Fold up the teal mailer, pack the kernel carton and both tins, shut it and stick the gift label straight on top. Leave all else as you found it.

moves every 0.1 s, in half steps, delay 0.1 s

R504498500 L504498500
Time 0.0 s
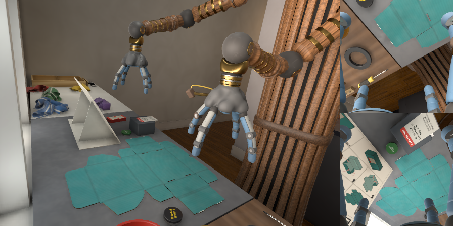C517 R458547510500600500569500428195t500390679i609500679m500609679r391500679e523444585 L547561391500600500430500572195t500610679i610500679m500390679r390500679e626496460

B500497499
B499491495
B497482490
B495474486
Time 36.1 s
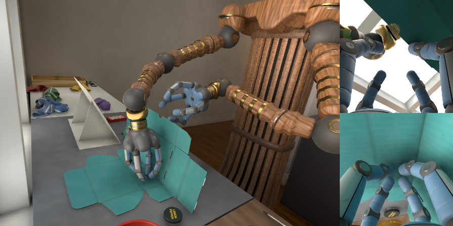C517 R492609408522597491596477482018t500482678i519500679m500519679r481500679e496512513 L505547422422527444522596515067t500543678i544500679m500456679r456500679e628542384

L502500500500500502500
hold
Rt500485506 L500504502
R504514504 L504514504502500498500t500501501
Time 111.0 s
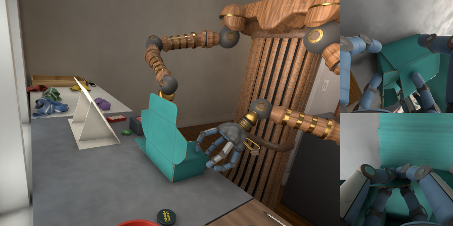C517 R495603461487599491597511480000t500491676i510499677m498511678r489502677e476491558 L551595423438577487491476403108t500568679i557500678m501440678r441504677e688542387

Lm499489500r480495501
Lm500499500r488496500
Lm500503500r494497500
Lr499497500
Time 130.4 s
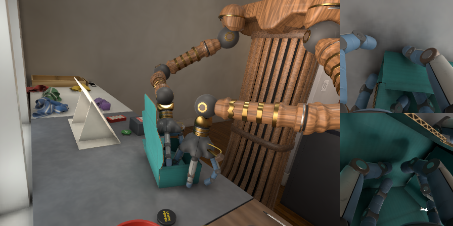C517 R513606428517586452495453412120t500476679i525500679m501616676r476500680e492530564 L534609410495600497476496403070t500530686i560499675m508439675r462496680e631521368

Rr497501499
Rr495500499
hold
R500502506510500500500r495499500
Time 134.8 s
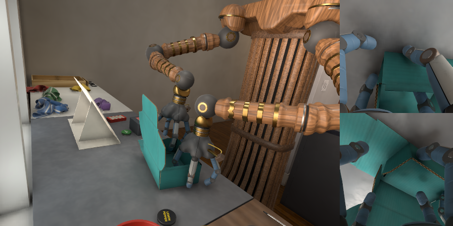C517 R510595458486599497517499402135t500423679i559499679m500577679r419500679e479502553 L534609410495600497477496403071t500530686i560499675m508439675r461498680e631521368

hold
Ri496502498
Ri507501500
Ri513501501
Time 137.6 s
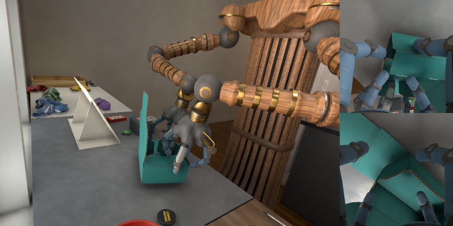C517 R510597457478597496512499401135t500423679i560500679m500577679r421499679e480504550 L523589405487597520464514408064t500552676i532499670m500469670r448487677e633516364

Lt500483496i500500502m499500502r524514493
Lt500490499i508500505m499492505r515514497
Lt500494499i511500504m498488505r510515498
Lt500497500i515500505m499484506r505516500
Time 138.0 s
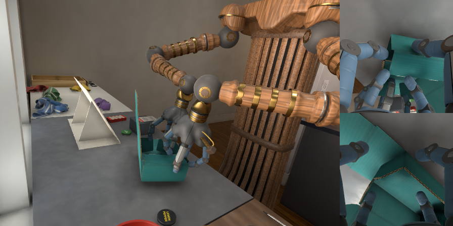C517 R510598457479598496512499401135t500423679i560500679m500577679r422500679e481505550 L523589406487597521464515408065t500552678i535500674m500467672r449486678e633516365

R500482502 L502504498502500502500t500498500i512500503m501485505r503513500
R500460502 L502512496506500502500t500498500i510500502m503487504r502513500
R502440502 L502518494508500502500t500497499i506500501m503488503r501512500
R502430502e486460500 L504518492506500502500t500497499i505500501m504488503r500511500
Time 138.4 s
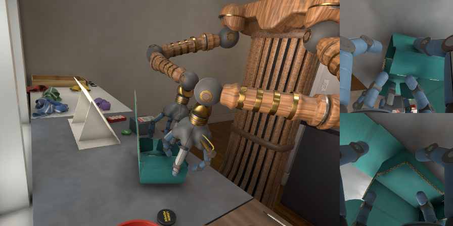C517 R510592457479598496512499401135t500423679i560500679m500577679r422500679e480503551 L523591405487596524464518409078t500556679i549500677m496458675r448489678e634517365

R498438502492494494500 L518512496504494502500t500497499r499511500
R494456502482486488500 L536504500500486500500m504490502
R490476506474482482500 L552498502498480500500t500496499i502500500
R488492506470478478500 L560496502498478500500r503506500
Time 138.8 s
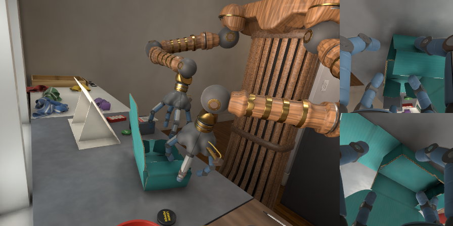C517 R509581456485598486519489402135t500423679i560500679m500577679r422500679e477497557 L528593404484595527469521407091t500558679i553500678m500447678r443494679e640521366

R488500504468478478500 L564500498498476500500
R488504502468478478500 L564500494500476500500
R488506502466476478500 L562500490500476498500i501500501m500499501e564506506
R488506502466476476500 L556500484500476498500t500497500
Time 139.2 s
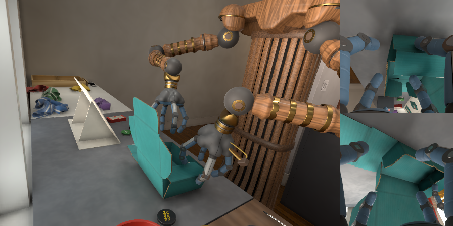C517 R507580456504593464531464412135t500423679i560500679m500577679r422500679e480502580 L541593403479595523487521403092t500558679i554500678m500446678r442495679e657525367

R486506502466478476500 L550500480500480498500r504505500
R486508502466478478500 L544500476500482498500
R486508502468476478500 L536502474500486500500
R486508500468476476500 L530506470502488500500
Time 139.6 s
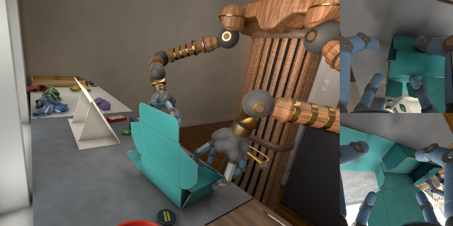C517 R506581455524581447536442427135t500423679i560500679m500577679r422500679e487510596 L551593398476595520500521402094t500558680i555500679m500445679r442495679e671526369

R486508498466478476500 L526510468504492500500
R488510500468480478500 L520510470504496500500
R494506500478486486500 L512506480502498500500
R500502500
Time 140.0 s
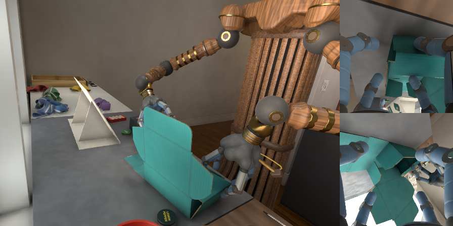C517 R503582455548559435535419452135t500423679i560500679m500577679r422500679e497525600 L556595391474594521506523403092t500557679i555500679m500445679r442494679e678526371

hold
R500500500500500500500
L504504500
R502498502
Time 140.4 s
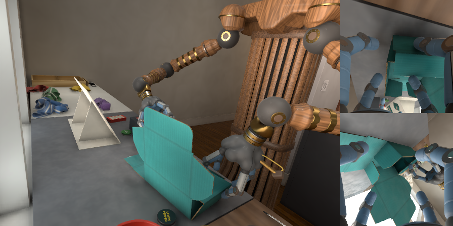C517 R503582455549557434534418454135t500423679i560500679m500577679r422500679e499528600 L556595391473594521506524403092t500556679i555500679m500445679r442493679e679526372

L502504500
Rt500515499i514500500m500487499r488500499
Rt500521501i516500501m500484500r492500501
Rt500520501i516500501m500485500r493500501
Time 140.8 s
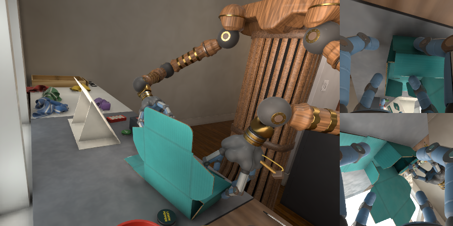C517 R503582455549557434534418454122t500430679i566500679m500572679r417500679e499528600 L556595391473594521506524403091t500556679i555500679m500445679r442493679e679526372

Rt500517500i514500500m500492500r496500501
Rt500516499i512500500r495500501
Ri510500500r495500500
Ri507500500r494500500
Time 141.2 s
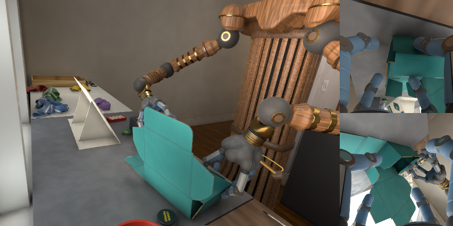C517 R503582455549557434534418454088t500454679i583500680m500561679r409500680e499528600 L556595391473594521506524403091t500556679i555500679m500445679r442493679e679526372

Ri506500500m500499500r494500500
Ri506500500
Ri505500501r495500500
Ri505500501r495500500
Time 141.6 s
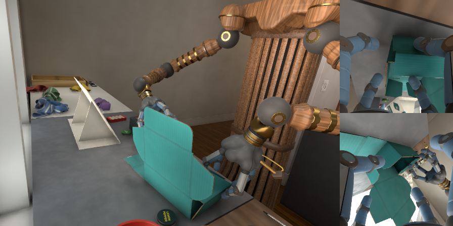C517 R503582455549557434534418454083t500457679i591500680m500560679r403500680e499528600 L556595391473594521506524403091t500556679i555500679m500445679r442493679e679526372

Ri505500500r495500500
Ri506500500r495500500
R500502496i506500500r495500499e494496490
R488512476500496500500i506500500r494500499e486500464
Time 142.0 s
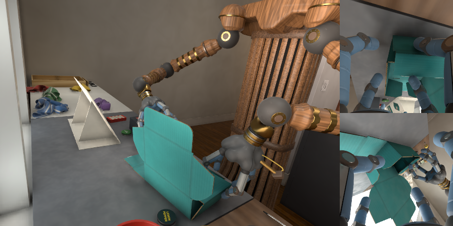C517 R503582455549557434534418454083t500457679i597500680m500560679r397500680e499528600 L556595391473594521506524403091t500556679i555500679m500445679r442493679e679526372

R476522456500492500500i506500499r495500499e480506434
R470528444500490500500i506500499e479508418
R470530442500492502500i506500499e481506416
R474530444500492502500i505500499e485504416
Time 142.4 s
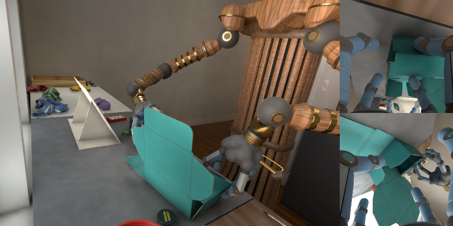C517 R497588445554557438537418457083t500457679i605500680m500560679r391500679e495529588 L556595391473594521506524403091t500556679i555500679m500445679r442493679e679526372

R480528446500494502500e489504418
R500530446500496502500e496508428
R520530446i501500500e502512440
R534530450e506514450
